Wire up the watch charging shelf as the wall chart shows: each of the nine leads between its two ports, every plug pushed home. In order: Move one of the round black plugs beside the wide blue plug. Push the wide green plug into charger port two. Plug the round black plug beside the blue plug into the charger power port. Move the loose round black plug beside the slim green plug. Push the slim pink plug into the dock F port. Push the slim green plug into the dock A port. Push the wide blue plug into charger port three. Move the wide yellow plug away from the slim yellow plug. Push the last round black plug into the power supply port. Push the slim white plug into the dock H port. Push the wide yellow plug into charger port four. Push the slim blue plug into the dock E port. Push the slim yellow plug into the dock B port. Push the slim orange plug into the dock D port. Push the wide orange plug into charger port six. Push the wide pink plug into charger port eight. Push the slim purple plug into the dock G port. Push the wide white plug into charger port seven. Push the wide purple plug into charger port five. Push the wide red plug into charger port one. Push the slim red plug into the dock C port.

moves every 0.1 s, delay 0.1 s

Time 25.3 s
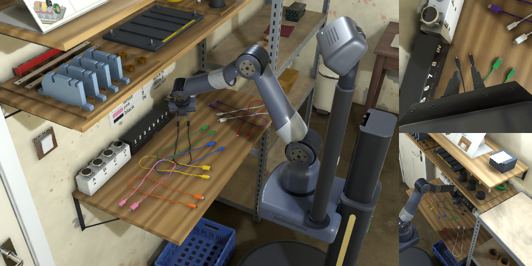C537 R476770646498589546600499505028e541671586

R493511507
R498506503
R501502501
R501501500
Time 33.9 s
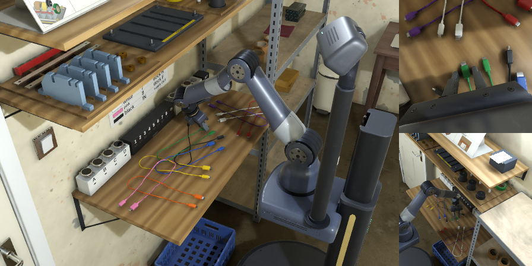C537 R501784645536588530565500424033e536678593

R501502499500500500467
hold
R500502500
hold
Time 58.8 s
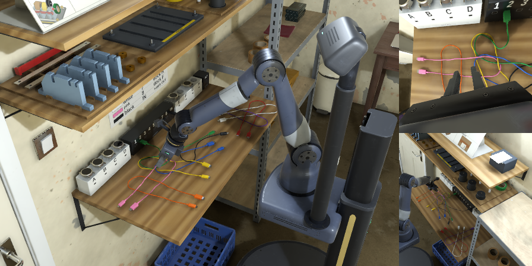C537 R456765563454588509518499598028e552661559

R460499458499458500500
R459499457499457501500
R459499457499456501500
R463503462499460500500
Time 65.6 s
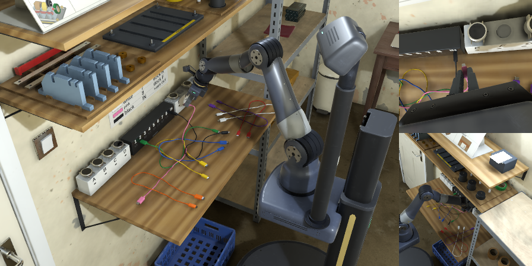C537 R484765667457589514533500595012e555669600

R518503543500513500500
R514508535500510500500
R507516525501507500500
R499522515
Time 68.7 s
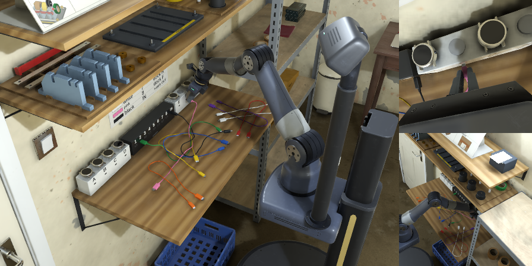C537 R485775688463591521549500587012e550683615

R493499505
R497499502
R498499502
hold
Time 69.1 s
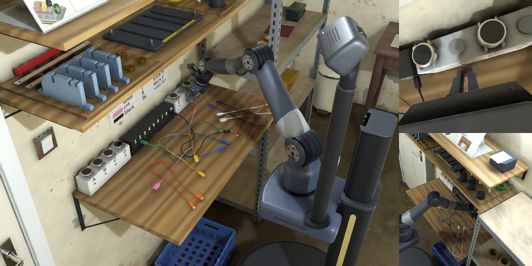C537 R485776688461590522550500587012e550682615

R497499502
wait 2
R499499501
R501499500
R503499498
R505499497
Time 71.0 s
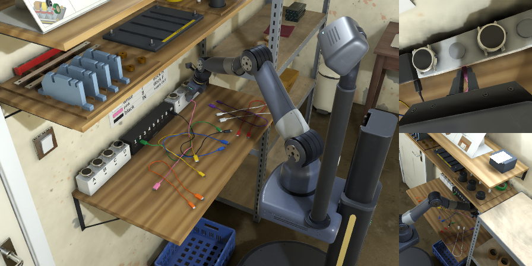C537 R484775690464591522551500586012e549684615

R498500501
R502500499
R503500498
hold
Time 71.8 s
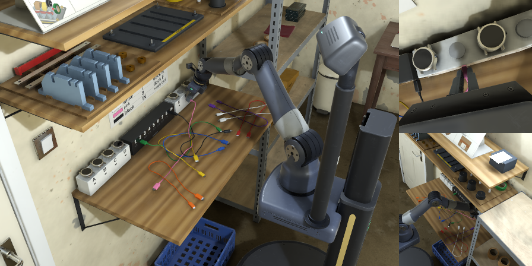C537 R484775690462590523551499586012e550683615

R502499499499500500500
hold
R502497499
R502491498
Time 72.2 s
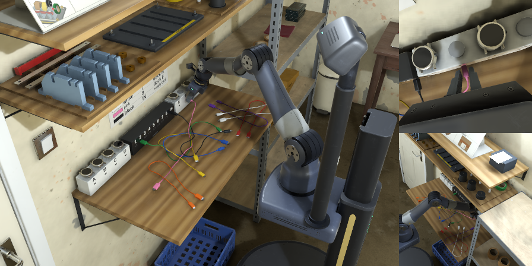C537 R484775689463590522550500587019e550683615

R504484497500499500500
R507477495501496500500
R510477491501490500510
R512484486500481500500
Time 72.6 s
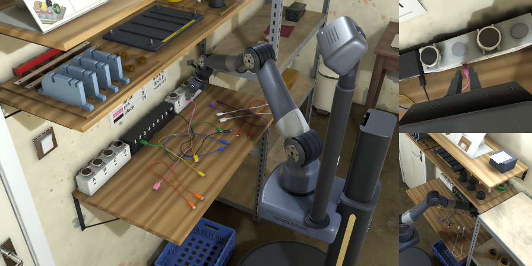C537 R486769688462590522548499588019e552680613

R514492481499472500500
R517496476499463501500
R519499473500457501500
R520500473500455501500
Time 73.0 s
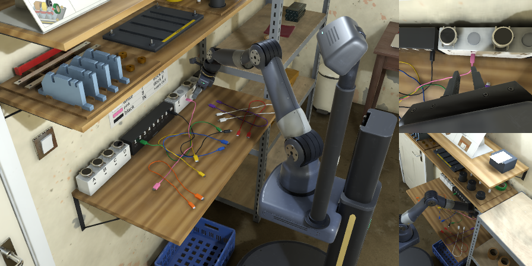C537 R492765680456590505510500599029e558676612

R520500472500454500500
R520500473499455500500
R520500472499454500500
R520500472499454500500
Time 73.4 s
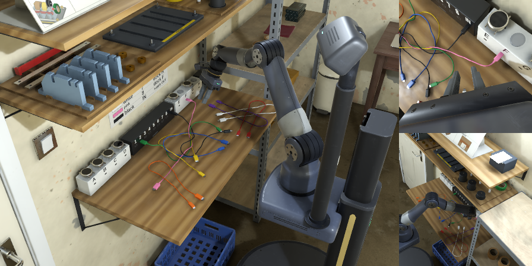C537 R500765669462589476446499584029e559677614

R520500472499454500500
R520500472499455500500
R519500472499455499500
R519499472500455499500
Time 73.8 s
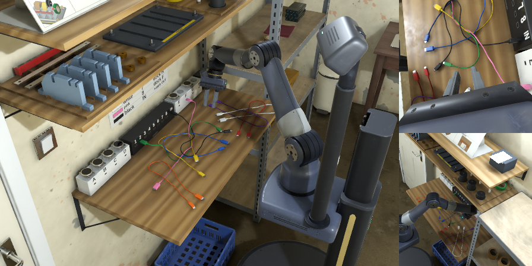C537 R508765657485589457405499532029e557679615

R518502474500458499500
R516508478499465499500
R511515485499475499500
R507523491500484500500
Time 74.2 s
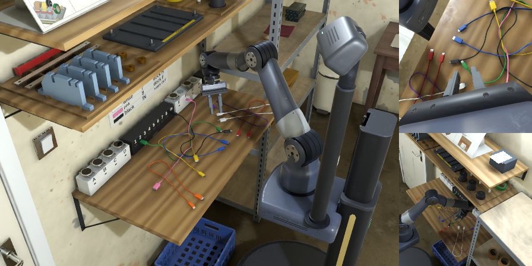C537 R515767646513589456404500472029e553678610

R504524496500492500500
R502518499
R501511499
hold
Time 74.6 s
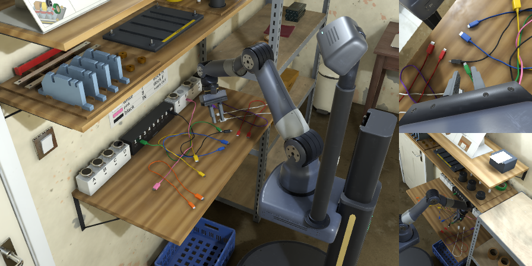C537 R517776644521588458410501457029e550680611

hold
hold
R500503500500500500503
R499507500500501501500
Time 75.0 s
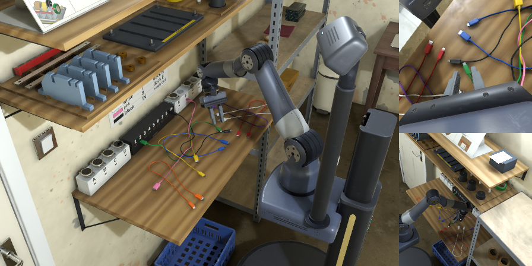C537 R517777644520588458409501457029e549680611

R499513499
R499516499
R500514499
R500509500
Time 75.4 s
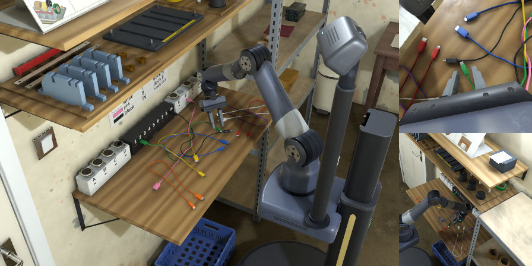C537 R516783643519588457409500458032e548682613

R501504500
hold
R501502500500501500468
hold
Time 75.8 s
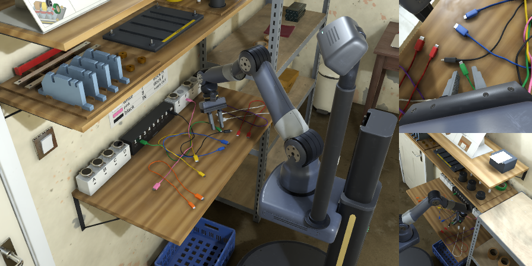C537 R516784643519588457409499458032e548683613

hold
R500502499
hold
hold
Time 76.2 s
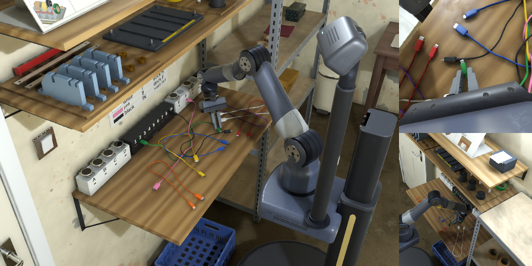C537 R516784644519588457409499459012e548683614

hold
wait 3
R501496499
R501488499
R499473497500501500500
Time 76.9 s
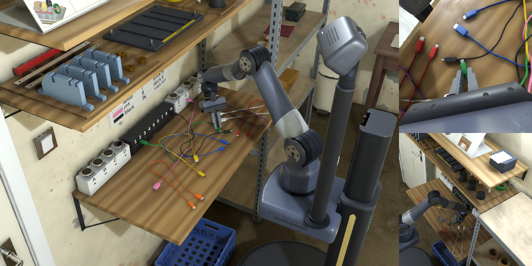C537 R516783643519588457409500459012e548683613

R495462493500504500500
R486459485500510500500
R478463476500516500500
R469474467499522500500
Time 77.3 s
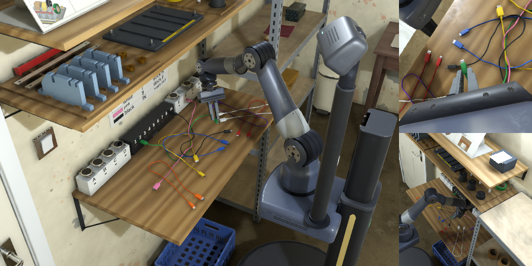C537 R512768639514589456405500469012e551677608

R463486461499526500500
R460494459499528500500
R458498458499529501500
R459500459500529501500
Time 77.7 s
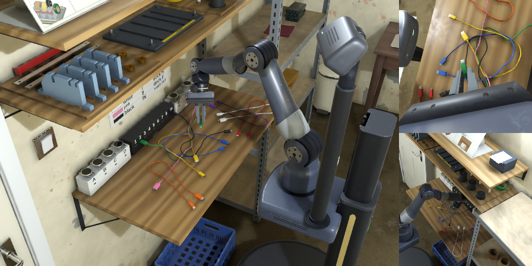C537 R495762623497588453400500507012e551671599

R459500458500530501500
R459499459499530501500
R459499460499529501500
R458500459500529501500
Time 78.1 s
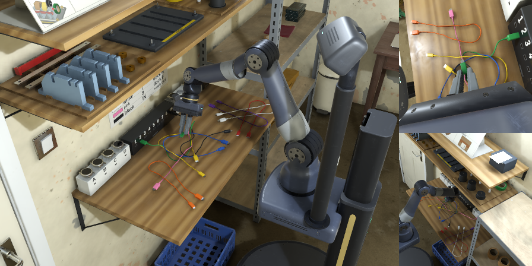C537 R477762605477588458413500549012e550667589

R458500458500530501500
R459499458500530501500
R459499459500529501500
R458499459500529501500
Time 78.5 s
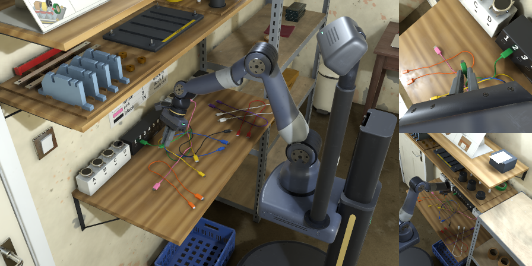C537 R459763587461588472442500582012e548665578

R458500459500529501500
R459500459500529501500
R461499461500529501500
R461499462500528501500
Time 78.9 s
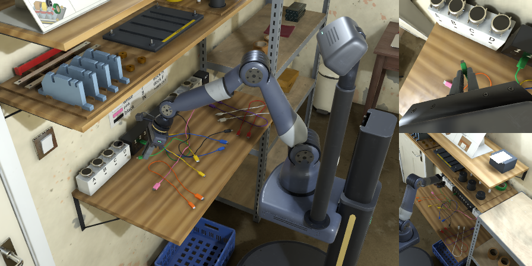C537 R441763570453588491481500598012e542666567

R461499461500528501500
R461499461500529501500
R460499461500529501500
R464504466500526502500
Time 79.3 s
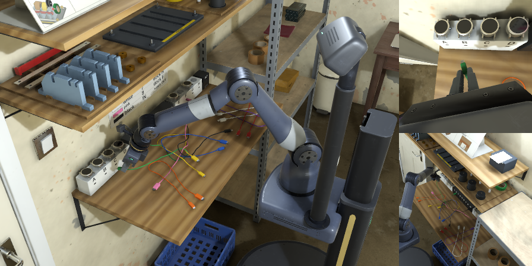C537 R423763553453588512523499597012e530675555

R469511473500521502500
R477519484499514501500
R484525492499508501500
R491522500500504501500
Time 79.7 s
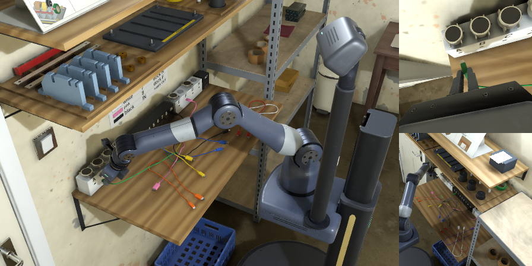C537 R411769543458587524548500588012e517692545

R494515503
R495507504
R496502503
R498499502
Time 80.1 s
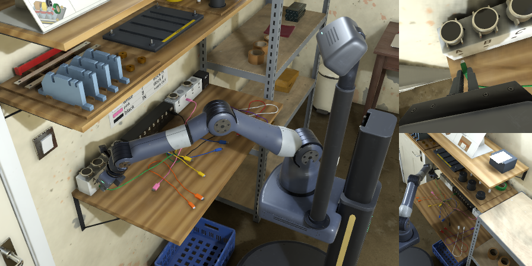C537 R408775544457587525550500587012e513698544

R500499502
hold
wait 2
R501499500
R500499501
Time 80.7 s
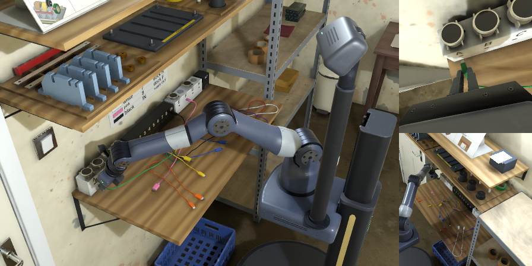C537 R407775544457587525550500587012e512699544

R499499502499500500500
R497498502
R497498502499501500500
R497499503
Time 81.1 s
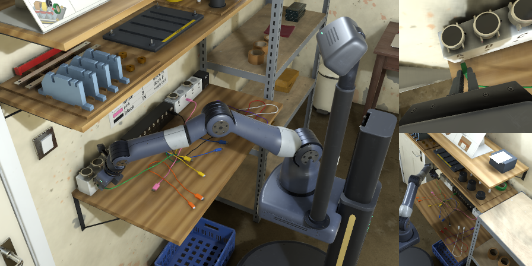C537 R406775545458587524550500586012e511700545

R496499504
R495499503
R494498504
R493499505
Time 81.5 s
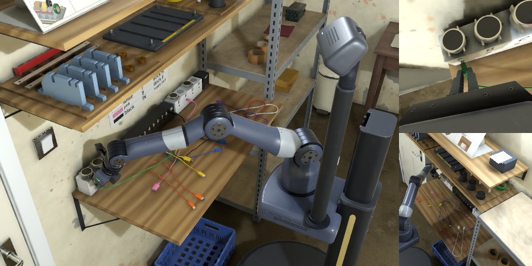C537 R404775546459588524551500586012e510703545

R491499506
R490499506
hold
R495499503
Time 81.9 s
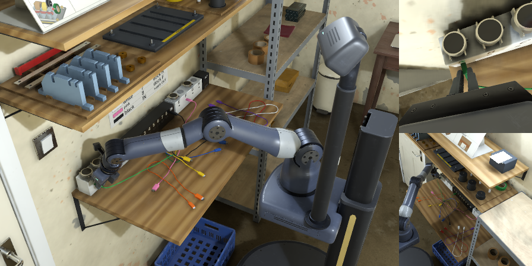C537 R403775546460588524551500586012e508706545

R499499501
R503499499
hold
hold
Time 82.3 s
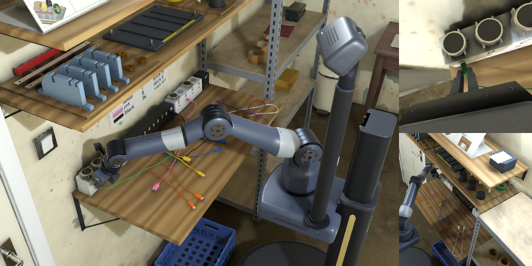C537 R403776546458587524551501586012e509704545

hold
hold
R502498500500500500510
R502498500500500500507
hold
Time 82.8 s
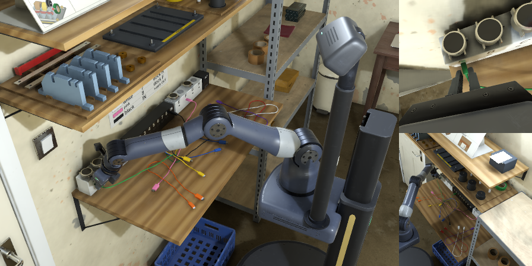C537 R403775546458587524551501586020e510704545

R502499500
R502497500
R503492499
R506485499500501500500
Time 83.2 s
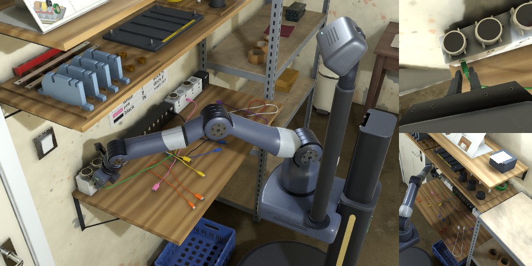C537 R403775546458587524551501586019e510703545

R510477500500503500500
R516476505500507500514
R525482512500514500500
R534491520500521500500
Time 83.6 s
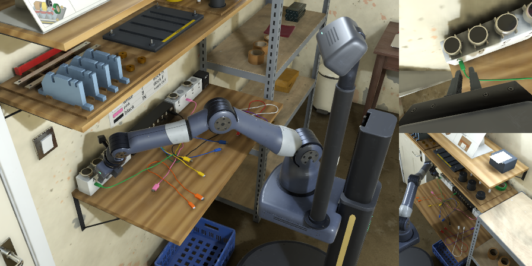C537 R408766547460587527557501582023e513697545

R542496527500528500500
R549498533500533499500
R551499534500535499500
R552500534500535500500
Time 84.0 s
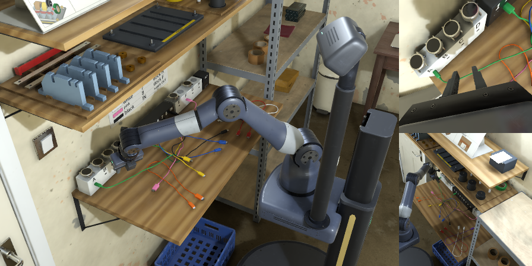C537 R427765559475588541586501551033e520687547

R551500534500535500500
R552499535499536499500
R552500535499536499500
R552500535500535499500
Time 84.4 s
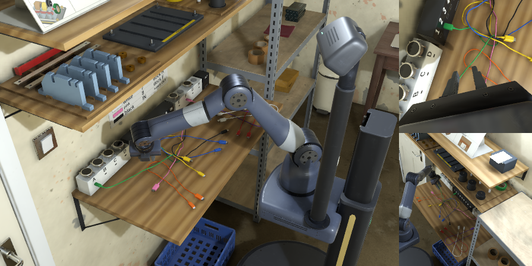C537 R449765573499588547600501501033e526679552

R551500534500535499500
R551499534499536500500
R551499534499535500500
R551500534500535499500
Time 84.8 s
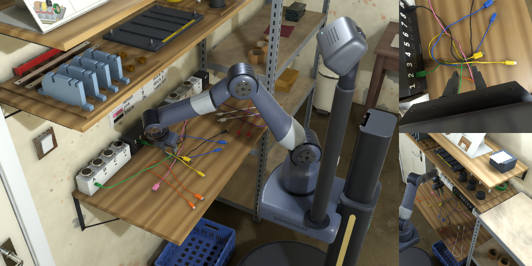C537 R470765588523588541587501451033e531674560

R552500534500535499500
R551500534500535500500
R551500534500535500500
R551500534499535500500
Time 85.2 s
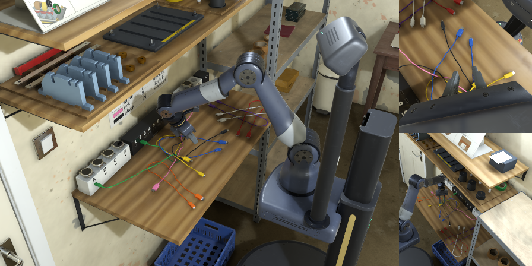C537 R492765602540588524550500414033e538669570

R550499533499534500500
R547501531500532500500
R540507527500527500500
R530514520500520500500
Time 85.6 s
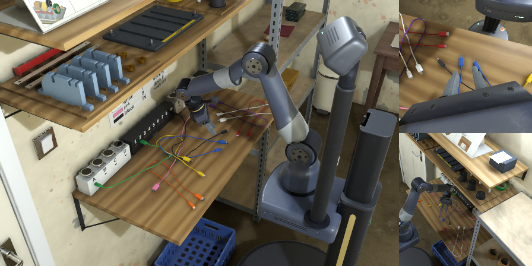C537 R513766616546589501503500400033e547666581

R519522512500512499500
R510525506501506499500
R503520502501502500500
R501512500
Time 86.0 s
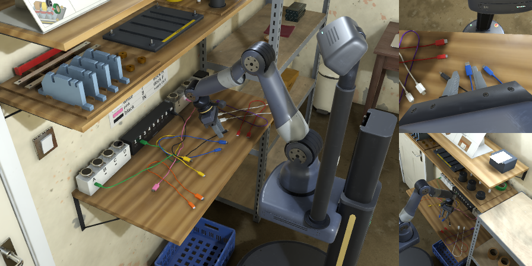C537 R520775620547588493486500401033e547668588

hold
hold
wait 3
R501500501
hold
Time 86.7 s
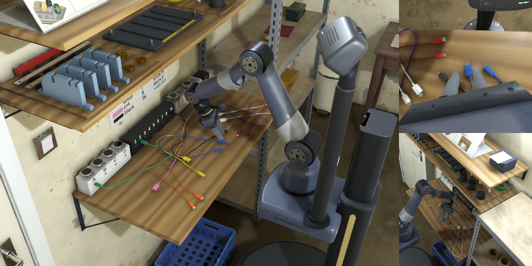C537 R520777620546588494486500401033e546669588

hold
hold
R502503498500502500500
R503507496500504500500
R503512496500504500500
